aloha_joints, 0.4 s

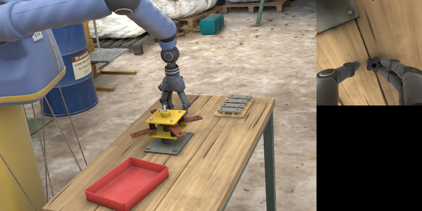R joints 102 16 -122 106 -59 3 37, 688 -1 32, 0 0 -100, -77 63 0, 52, tips 0 -36 177, 15 39 178, -15 38 178. Torso joints 730. Base. Camera 975 -1810 816, -18 91 -37, 98 15 -12
[1.776, 0.287, -2.132, 1.855, -1.037, 0.046, 0.642, 0.34, 0.000, -0.036, 0.177, 0.015, 0.039, 0.178, -0.015, 0.038, 0.178, 0.730, 0.000, 0.000, 0.000]

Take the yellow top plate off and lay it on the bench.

[1.889, 0.364, -2.100, 1.936, -1.085, 0.128, 0.641, 0.32, 0.000, -0.035, 0.177, 0.015, 0.035, 0.178, -0.015, 0.035, 0.178, 0.730, 0.000, 0.000, 0.000]
